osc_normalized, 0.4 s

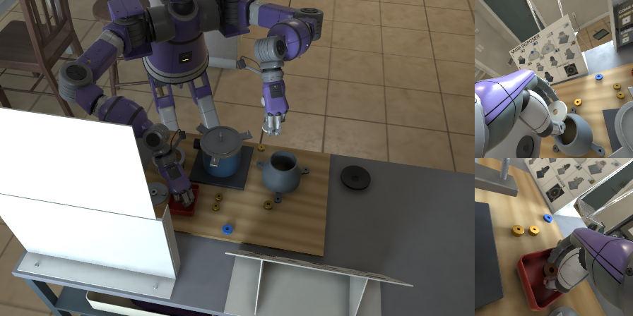R 602 -195 40, 0 0 -100, 98 18 0, 25, tips 15 26 124, 24 67 125, 6 67 125, -10 42 58. L 603 94 255, 0 0 -100, -99 17 0, 39, tips 15 -21 124, 24 -74 125, 6 -74 125, -10 -43 56. Base. Camera 1389 -337 1148, -60 25 -76, 38 93 1

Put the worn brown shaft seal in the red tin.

[0.001, 0.000, -0.053, 0.000, 0.000, 0.000, 0.79, 0.000, 0.000, 0.000, 0.000, 0.000, 0.000, 0.000, 0.000, 0.000, 0.000, 0.000, 0.000, 0.000, 0.000, 0.000, 0.000, 0.000, 0.000, 0.51, 0.000, 0.000, 0.000, 0.000, 0.000, 0.000, 0.000, 0.000, 0.000, 0.000, 0.000, 0.000, 0.000, 0.000, 0.000]
